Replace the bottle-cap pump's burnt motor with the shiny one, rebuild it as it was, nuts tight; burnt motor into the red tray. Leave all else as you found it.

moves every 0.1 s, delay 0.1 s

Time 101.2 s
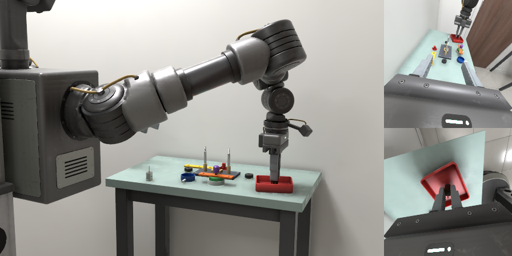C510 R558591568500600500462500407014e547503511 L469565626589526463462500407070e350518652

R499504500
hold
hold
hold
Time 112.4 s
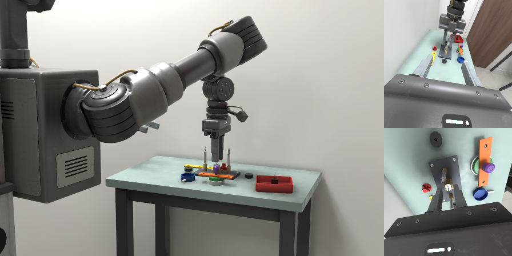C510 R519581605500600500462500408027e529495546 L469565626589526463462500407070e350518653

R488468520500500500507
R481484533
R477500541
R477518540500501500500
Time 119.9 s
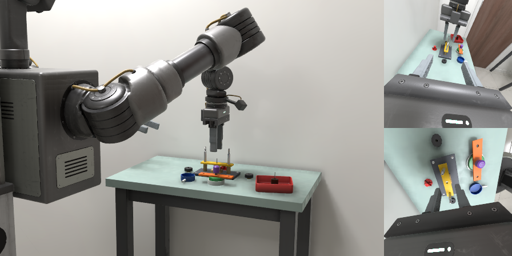C510 R517574603500600500462500408038e528491544 L469565626589526463462500407070e350518653

R468487478500501500500e497483487
R461501473499501500506
R464517475
R472530481
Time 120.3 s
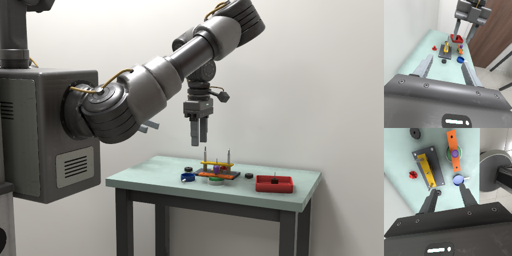C510 R502574593501600500461500408053e528487540 L469564626589526463462500407070e350518653

R483539488
R492541495
R498532498e504518509
R499521499
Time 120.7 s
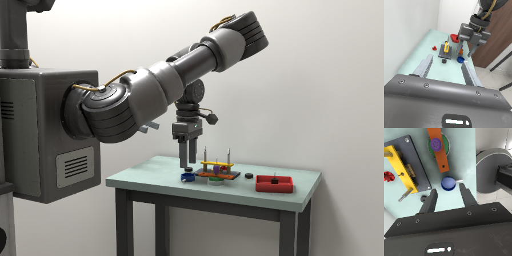C510 R498590590500600499461499408053e531496545 L469565626589526463462500407070e350518652

R500509500501500500500
hold
hold
hold
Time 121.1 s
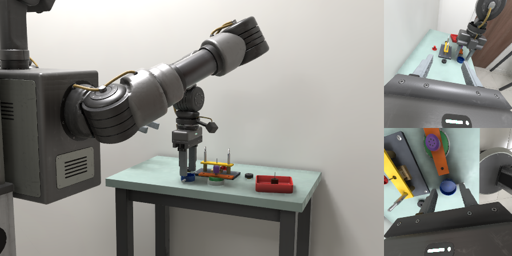C510 R498592590500600500461500408053e531498545 L469565626589526463462500407070e350518652

R500502500
R500505500500501500500
R500506500
R500506500
hold
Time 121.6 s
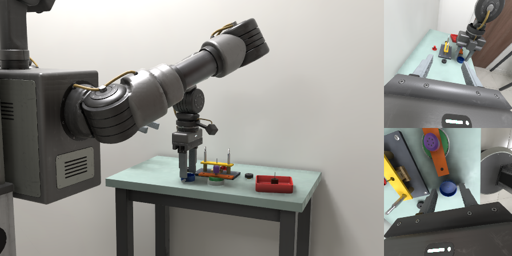C510 R498594590500600500460500408053e532499546 L469565626589526463462500407070e350518652

hold
R500500500500500500483
hold
hold
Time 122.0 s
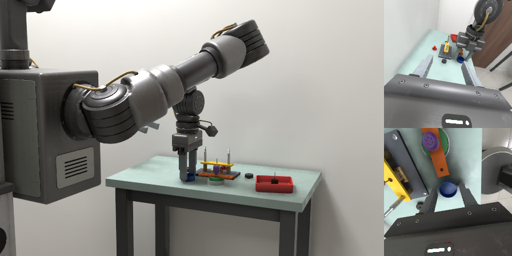C510 R498595590500600500460500408044e532500546 L469565626589526463462500407070e350518652

hold
hold
R500500499500500500495
hold
R500500500
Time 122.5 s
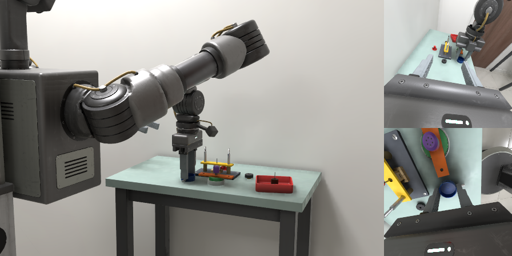C510 R498595590500600500460500408040e532500546 L469565626589526463462500407070e350518652

hold
R500499500
R500494500
R500487500
R503476502
R508466506
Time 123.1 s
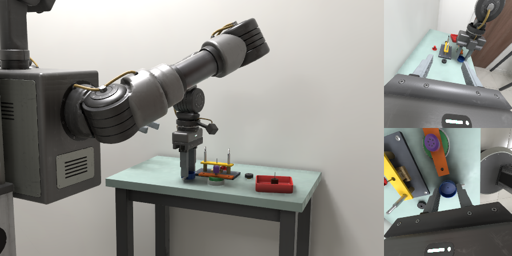C510 R498591590500600500460500408040e531496544 L469565626589526463462500407070e350518652

R519467513
R529473520e494485496
R536481524
R536489525
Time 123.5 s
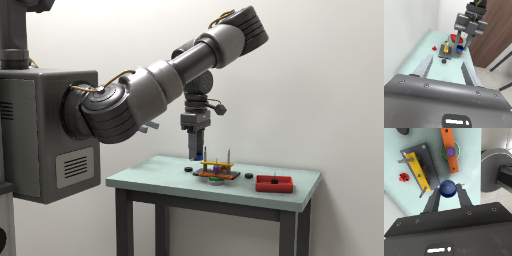C510 R507578597500600500460500408040e529490542 L469564626589526463462500407070e350518653

R530498521
R523505515
R513510508
R504512503
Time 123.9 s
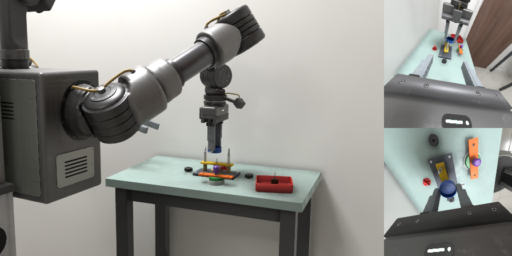C510 R518577604499600500460500408040e528492545 L469565626589526463462500407070e350518653

R500508501
hold
hold
hold
R500502500
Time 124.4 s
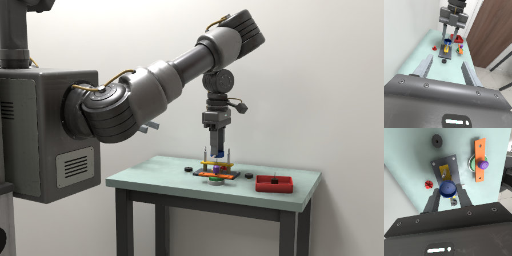C510 R520580605500600500460500408040e529494546 L469565626589526463462500407070e350518653

R500504500
R499505499
R499505499
hold
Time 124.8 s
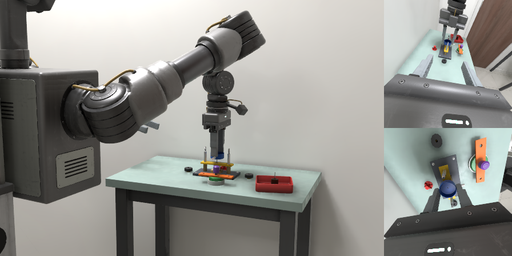C510 R519582605500600500460500408040e529495546 L469565626589526463462500407070e350518653

hold
hold
R500502500
R500505500
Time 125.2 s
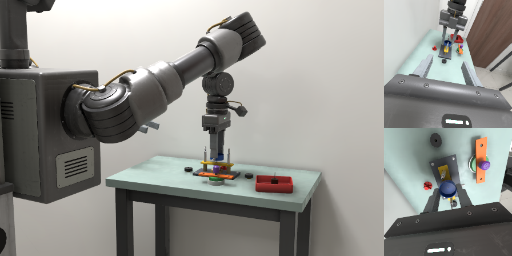C510 R519583605500600500460500408040e529495546 L469565626589526463462500407070e350518653

R500507500
R500507500
hold
R500501500500500500513
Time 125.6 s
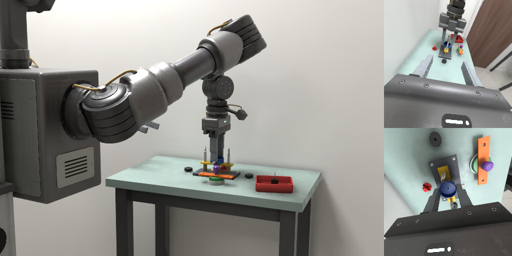C510 R519585605500600500460500408040e530497547 L469565626589526463462500407070e350518653

hold
hold
hold
hold
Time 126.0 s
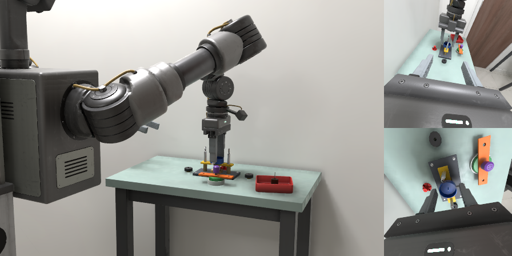C510 R519585605500600500460500408053e530497547 L469565626589526463462500407070e350518653

hold
R500494500500500500497
R500488500
R501478503e492485499
R503473508500500500486
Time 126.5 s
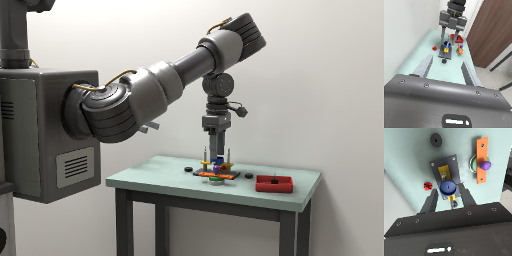C510 R520580606500600500460500408050e528494546 L469565626589526463462500407070e350518653

R507479518
R511491528500500500486
R512507531
R511519528
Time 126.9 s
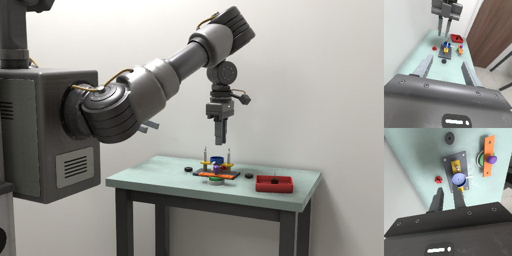C510 R524576616500600500460500408022e522493554 L469565626589526463462500407070e350518652

R508529518
R504533508
R501528502
R500517500
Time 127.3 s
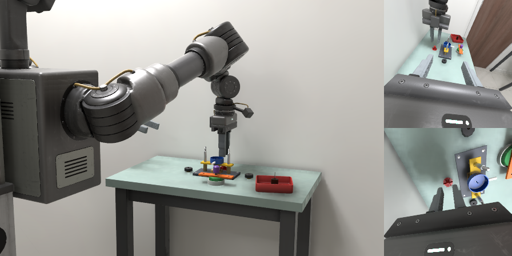C510 R526587621500600500460500408022e520500560 L469565626589526463462500407070e350518653

R500507500
R500502500
hold
hold
R500503500
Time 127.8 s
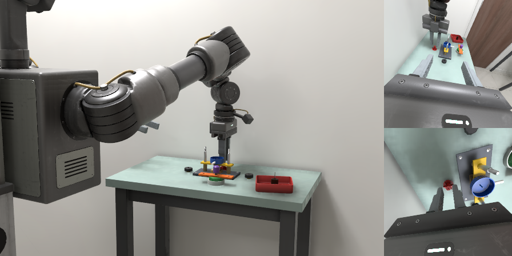C510 R526590621500600500460500408022e522503561 L469565626589526463462500407070e350518653

R499505500
R499507500
R500506500
hold
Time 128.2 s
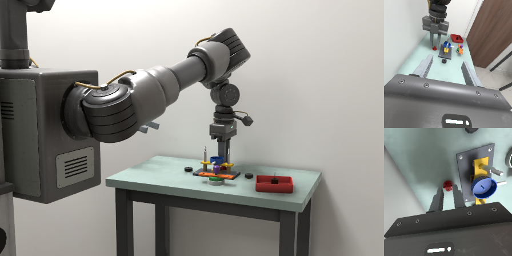C510 R526593621500600500460500408022e522505561 L469565626589526463462500407070e350518653

R500501499
R500500499500500500477
hold
hold
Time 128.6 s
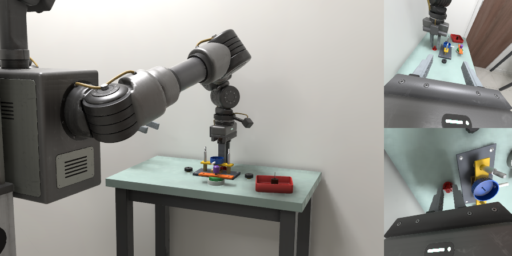C510 R526593621500600500460500408022e522505561 L469565626589526463462500407070e350518653

hold
hold
hold
R500494500
R499486500
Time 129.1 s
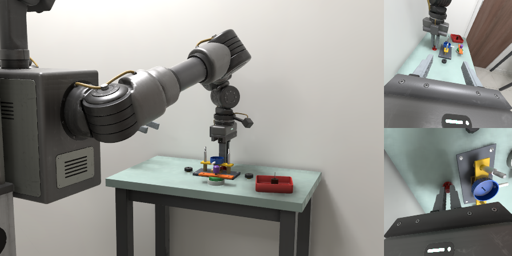C510 R526593621500600500460500408011e522505561 L469565626589526463462500407070e350518653

R499474498e494481496
R497465493
R493467482
R489476471
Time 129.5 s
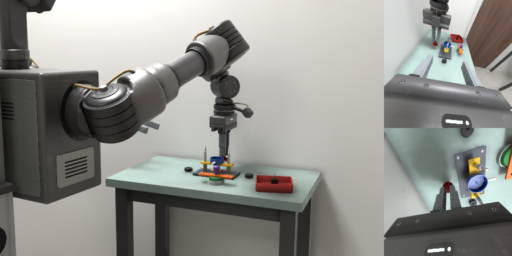C510 R525581619500600501460501408011e522496556 L469565626589526463462500407070e350518652

R488487467499500500500
R489495471
R492503481
R496508491
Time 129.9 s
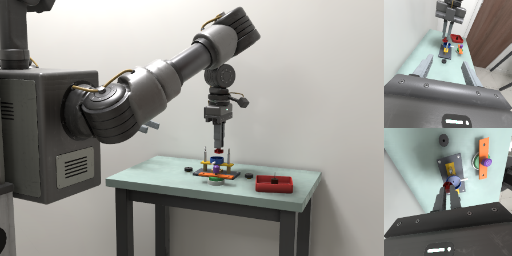C510 R521576607500600500460500408011e527492547 L469565626589526463462500407070e350518652

R499507498
R500503500
hold
hold
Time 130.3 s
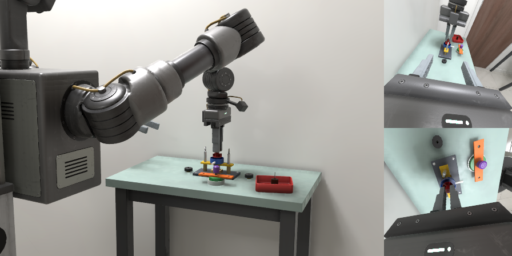C510 R520579605500600500460500408011e528493546 L469565626589526463462500407070e350518652

R500503500
R500507500
R500508500
R499507500
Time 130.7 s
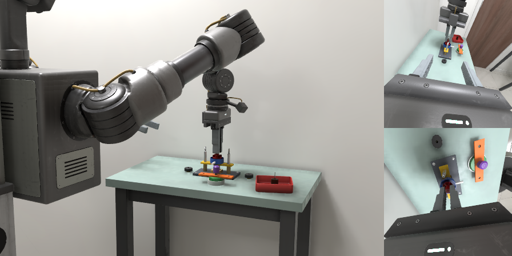C510 R520581605500600500460500408011e529494546 L469565626589526463462500407070e350518652

R499505500
hold
hold
R500505500
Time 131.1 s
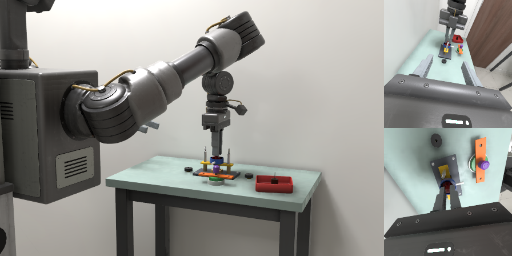C510 R519582605500600500460500408011e529495547 L469565626589526463462500407070e350518652

R500508500
R501510499
R501511500
R500512500
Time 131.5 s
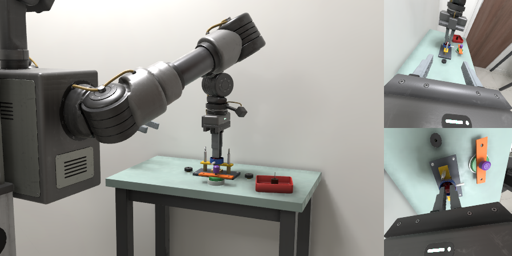C510 R519583605500600500460500408011e529496547 L469564626589526463462500407070e350518652

R500512500
R500513500
hold
hold
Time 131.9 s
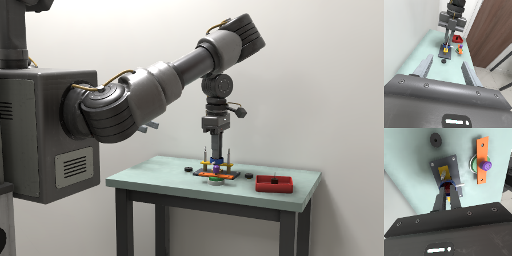C510 R519584605501600500460501408011e530496547 L469564626589526463462500407070e350518653

hold
R501509500e500501501
R500506500
R500503500
R500500500500500501510
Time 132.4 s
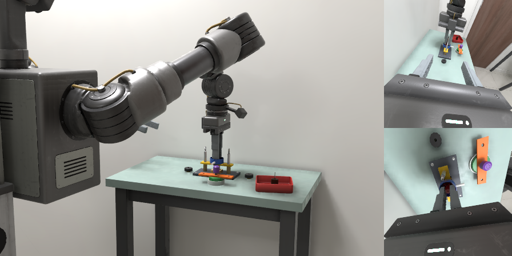C510 R519584605501600500460500408011e529496547 L469565626589526463462500407070e350518653

R500500500500500500503
R500499500500500500500
R500496500
R500494500500500500509
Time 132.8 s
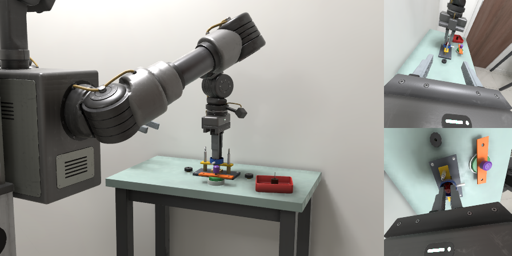C510 R519584605500600500460500408014e529495547 L469565626589526463462500407070e350518652

hold
hold
R500500500
hold
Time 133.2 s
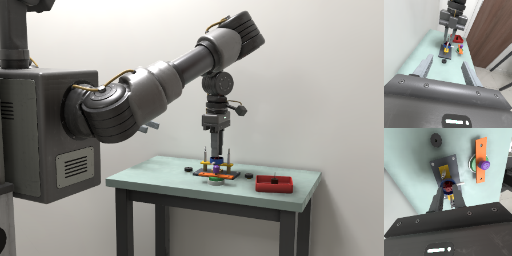C510 R519582605500600500460500408023e529495547 L469565626589526463462500407070e350518652

hold
R500494499
R500489497500500500509
R499489489
R498493478500500500525
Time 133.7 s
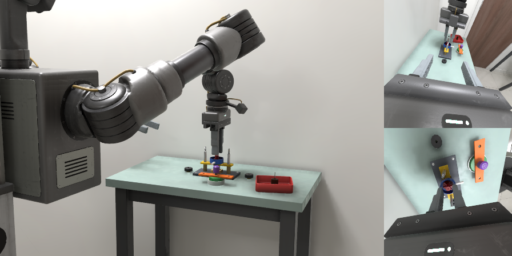C510 R519579604500600500460500408029e529493544 L469565626589526463462500407070e350518653

R498499466500499500500
R498504458500499500514
R498505460500499501500e516500468
R498506467
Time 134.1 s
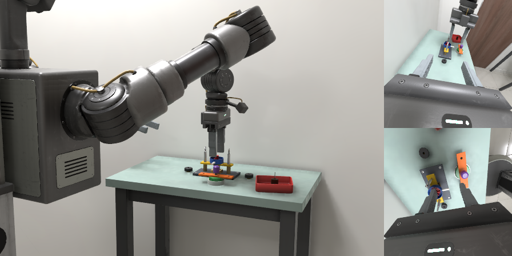C510 R519579589501600500461500408060e537492531 L469565626589526463462500407070e350518653

R498508480
R499509490
R500506497
R500502500
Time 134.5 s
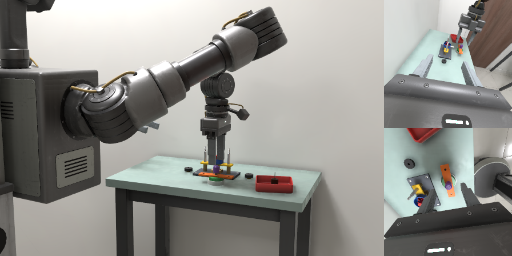C510 R518582582500600500462500408060e539494527 L469565626589526463462500407070e350518653

hold
hold
R500504500
R500510500
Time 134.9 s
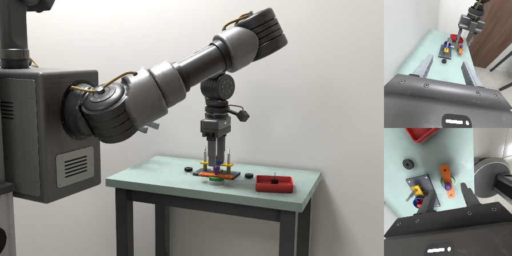C510 R518583582500600500462500408060e539494527 L469565626589526463462500407070e350518653

R500516500
R500519500
R500521500
R500521500
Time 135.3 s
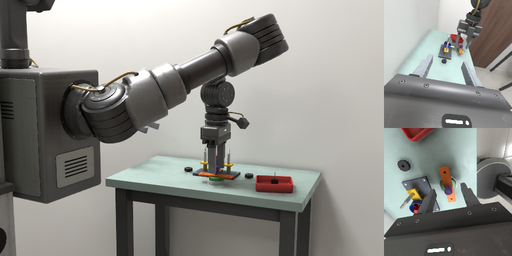C510 R518589582500600500462500408060e540498529 L469565626589526463462500407070e350518653

R500517500
R500512500
R499506500
hold
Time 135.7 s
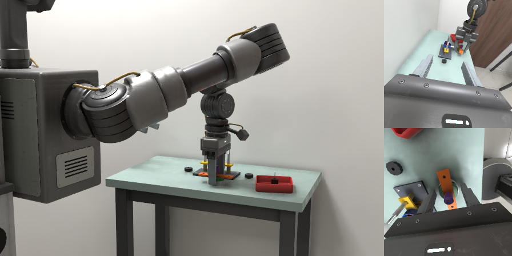C510 R518597582500600500462500408060e542503531 L469565626589526463462500407070e350518653

hold
R500499500500500500484
hold
hold
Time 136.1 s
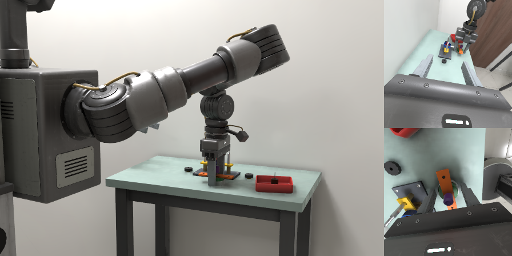C510 R518596582500600500462500408049e541503531 L469565626589526463462500407070e350518653

hold
hold
R500500500500500500495
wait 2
R500495500
R500488500e496490498
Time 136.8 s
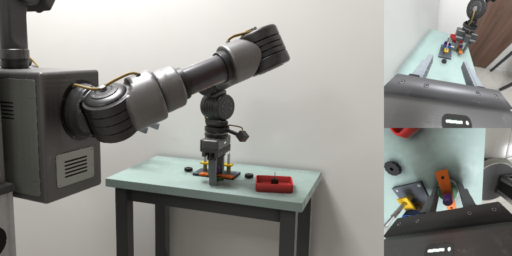C510 R518596582500600500462500408047e541502531 L469565626589526463462500407070e350518653

R500478502
R500470507
R501467518
R501469529
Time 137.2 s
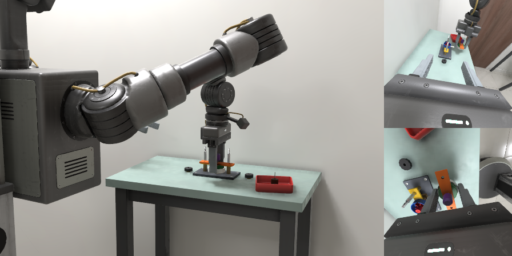C510 R518584585500600500461500408047e538495531 L469564626589526463462500407070e350518652

R502477537
R502486540500500499500
R502493535e481495528
R502497526
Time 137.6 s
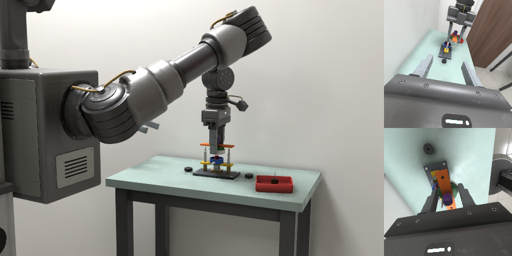C510 R519577601500600499462499408047e530492543 L469565626589526463462500407070e350518652

R501502515
R501507506
hold
R500502500
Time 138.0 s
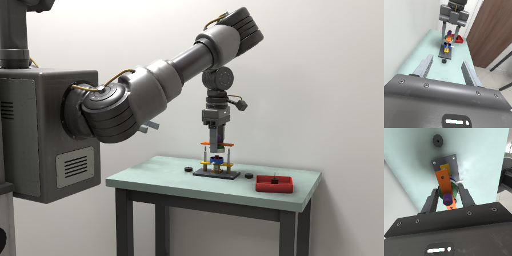C510 R520579605500600500462500408047e528493546 L469565626589526463462500407070e350518653

hold
hold
R500502499
R499505499
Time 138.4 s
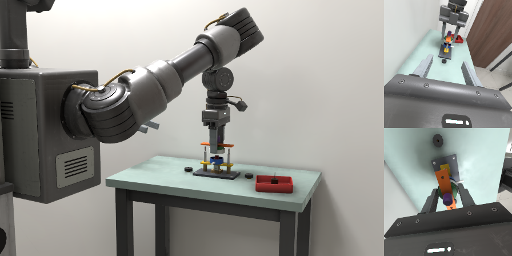C510 R519579605500600500462500408047e528493546 L469565626589526463462500407070e350518653

R499506499
R499505499
hold
hold
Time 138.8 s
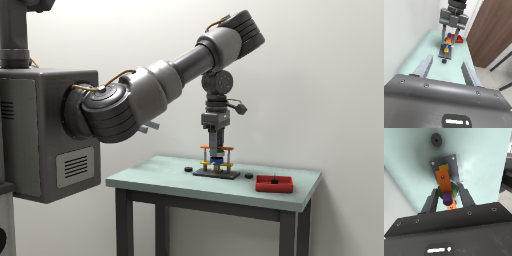C510 R519581605500600500462500408047e529494546 L469565626589526463462500407070e350518653

R500500500
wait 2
R500503500
R500506500
R500507500
R500506500
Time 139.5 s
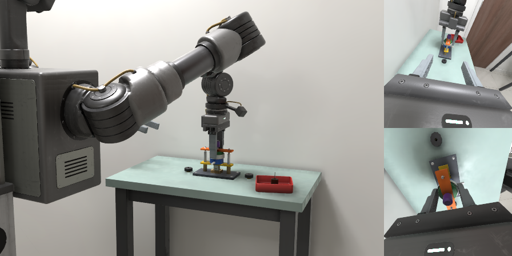C510 R519583605500600500462500408047e529495547 L469565626589526463462500407070e350518653

R500504500
hold
hold
R500500499500500500512
hold
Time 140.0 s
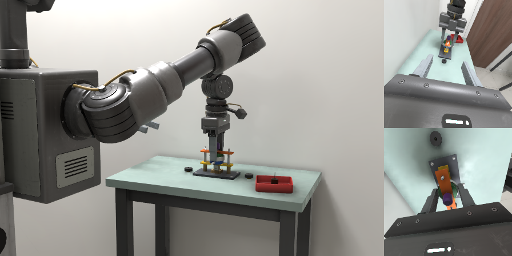C510 R519584605500600500462500408047e530496547 L469565626589526463462500407070e350518653

hold
hold
hold
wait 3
R500493500500500500497
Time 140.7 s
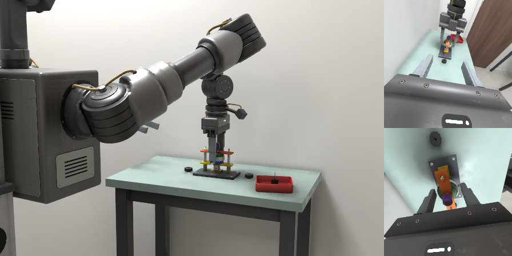C510 R519584605500600500462500408059e530496547 L469565626589526463462500407070e350518653

R500484500
R498472501500496500500
R497464501500490500500
R494468502500478500500e485476498
